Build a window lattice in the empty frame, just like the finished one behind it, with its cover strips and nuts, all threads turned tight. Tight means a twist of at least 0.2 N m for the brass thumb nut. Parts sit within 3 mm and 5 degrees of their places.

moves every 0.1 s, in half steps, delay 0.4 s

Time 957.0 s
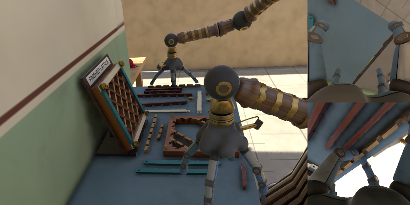C525 R517672685500600500513500599006t500487678i643500659m500513678r356500658e619581675 L534635412500600500589500454195t500610679i610500679m500390679r390500679e632601411

R502496499
R502492499
R501484502
R503476500
R503462497e501484514
R501448489500498500500
R505442465500492500500
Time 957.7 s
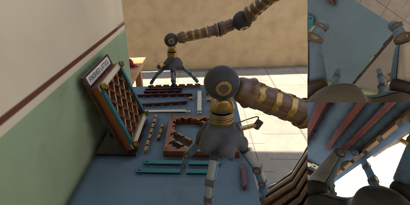C525 R517670685500600500513500599006t500487678i643500659m500513678r356500658e619580675 L534635412500600500589500454195t500610679i610500679m500390679r390500679e632601411

R508446434499486498500
R511464412499476498500e503504500
R511484396500466500500e499506496
R513494392500458500500e494506492
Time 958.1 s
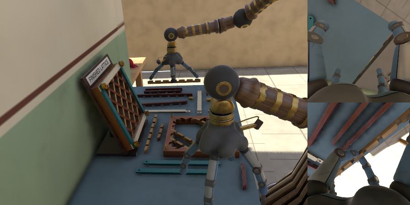C525 R517660681499600500510500599006t500487678i643500659m500513678r356500658e621578678 L534635412500600500589500454195t500610679i610500679m500390679r390500679e632601411

R512498395499452498500e488504492
R514500396499448498500e482502491
R512500395499448498500e478500489
R511500396499448498500e474498487
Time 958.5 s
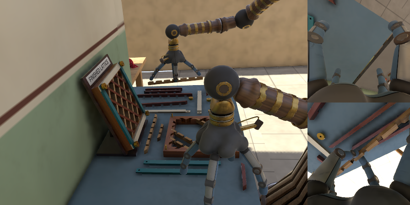C525 R519655660499600501486499599006t500487678i643500659m500513678r356500658e622579677 L534635412500600500589500454195t500610679i610500679m500390679r390500679e632601411

R512500397499448498500e470498486
R514498396497450500500e467496485
R514498396497450500500e462494482
R512498397500450500500e458494477
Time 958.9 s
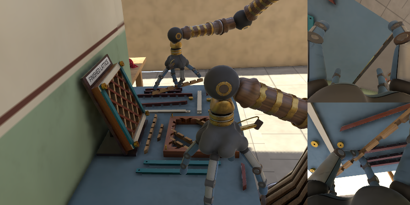C525 R521655637500600501448499585006t500487678i643500659m500513678r356500658e618579675 L534635412500600500589500454195t500610679i610500679m500390679r390500679e632601411

R512500397500448500500e453492474
R512500397497448500500e452492472
R512498397497450500500e451492468
R512498397500450500500e447490463
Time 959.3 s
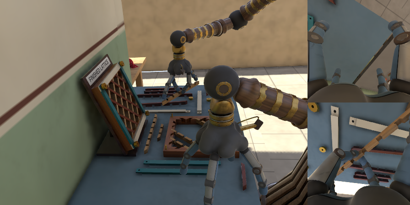C525 R524655613500600501419499559006t500487678i643500659m500513678r356500658e610578671 L534635412500600500589500454195t500610679i610500679m500390679r390500679e632601411

R512498397500448500500e445490457
R512500397497448500500e445490455
R512500397497450500500e444488450
R513498399500450500500e445488445
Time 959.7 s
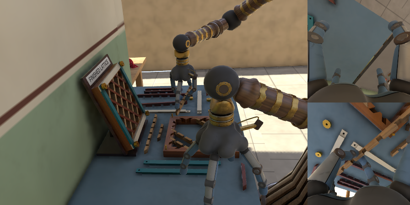C525 R526655590500600501402500522006t500487678i643500659m500513678r356500658e598576664 L534635412500600500589500454195t500610679i610500679m500390679r390500679e632601411

R513498399500450500500e445486439
R514498396497450500500e447486435
R512498397497452500500e450488429
R512500397498460501500e454492424
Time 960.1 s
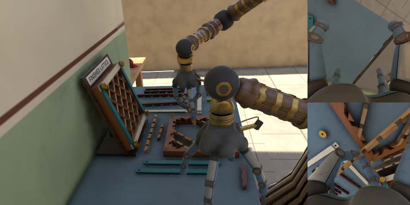C525 R528655567500600501402500482006t500487678i643500659m500513678r356500658e585573653 L534636411500600500589500454195t500610679i610500679m500390679r390500679e632601411

R512506400498470501500e461496421
R512518416498482501500e474504431
R509528438498490501500
R508532465
